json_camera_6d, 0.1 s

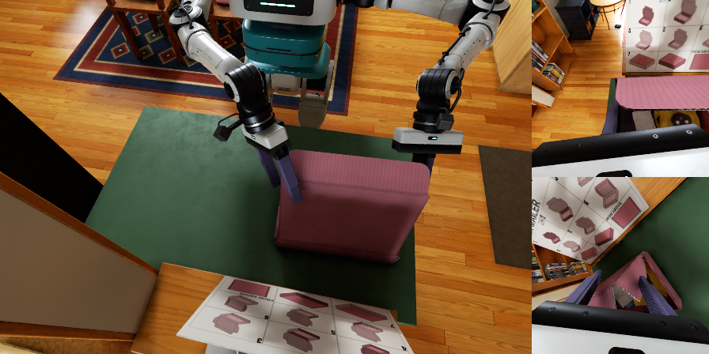R 46 27 712, 34 80 49, -44 -33 84, 86. L 346 55 710, -2 95 32, -100 -3 4, 2. Base. Camera 903, -5 -49 -87
{"right": {"position": [0.046, 0.027, 0.712], "rotation": [-0.833, 0.500, -0.239, -0.437, -0.328, 0.837], "gripper": 0.086}, "left": {"position": [0.346, 0.055, 0.710], "rotation": [-0.046, 0.316, -0.948, -0.999, -0.033, 0.038], "gripper": 0.002}, "base": [0.000, 0.000, 0.000]}

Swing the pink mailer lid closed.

{"right": {"position": [0.049, 0.027, 0.712], "rotation": [-0.833, 0.500, -0.237, -0.435, -0.327, 0.839], "gripper": 0.085}, "left": {"position": [0.345, 0.055, 0.711], "rotation": [-0.046, 0.316, -0.948, -0.999, -0.033, 0.038], "gripper": 0.002}, "base": [0.000, 0.000, 0.000]}
